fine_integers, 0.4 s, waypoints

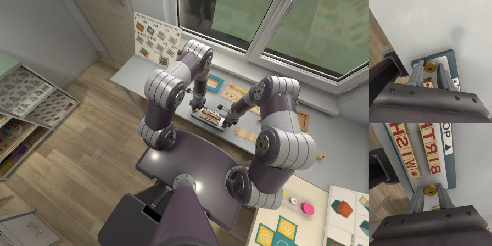R 389 -63 32, 0 0 -100, 100 -4 0, 36. L 388 161 33, -1 0 -100, 88 -47 -1, 36. Base. Camera -9 29 820, 31 18 -93, 50 -87 0
38905,-6347,3155,22667,21694,23,3557,38752,16071,3335,-26896,-16196,123,3554,0,0,0

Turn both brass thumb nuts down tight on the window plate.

38944,-6304,3200,10026,29745,41,3557,38682,16127,3284,-16188,-26848,32,3554,-25,15,2
